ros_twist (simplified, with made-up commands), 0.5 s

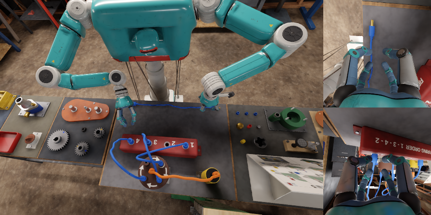R 448 -80 962, 80 20 -57, 18 83 53, 34, tips 0 -24 124, 24 0 123, 0 24 123, -24 0 123. L 338 301 934, -11 10 -99, 68 73 0, 37, tips 0 26 123, 24 0 122, 0 -24 122, -24 0 122. Base. Camera 708 143 1628, -45 -9 -89, -5 100 -8

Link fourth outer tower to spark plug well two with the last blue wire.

right_twist: {linear: {x: -0.119, y: -0.012, z: 0.004}, angular: {x: -0.60, y: 0.66, z: 0.80}}
right_gripper: {position: 0.047}
right_thumb: {thumb_x: 0.000, thumb_y: -0.006, thumb_z: 0.000}
right_index: {index_x: 0.006, index_y: 0.000, index_z: 0.000}
right_middle: {middle_x: 0.000, middle_y: 0.006, middle_z: 0.000}
right_ring: {ring_x: -0.007, ring_y: 0.000, ring_z: 0.001}
left_twist: {linear: {x: -0.035, y: 0.069, z: -0.021}, angular: {x: 0.12, y: 0.05, z: -0.17}}
left_gripper: {position: 0.041}
left_thumb: {thumb_x: 0.000, thumb_y: 0.000, thumb_z: 0.000}
left_index: {index_x: 0.000, index_y: 0.000, index_z: 0.000}
left_middle: {middle_x: 0.000, middle_y: 0.000, middle_z: 0.000}
left_ring: {ring_x: 0.000, ring_y: 0.000, ring_z: 0.000}
cmd_vel: {linear: {x: 0.000, y: 0.000}, angular: {z: 0.000}}
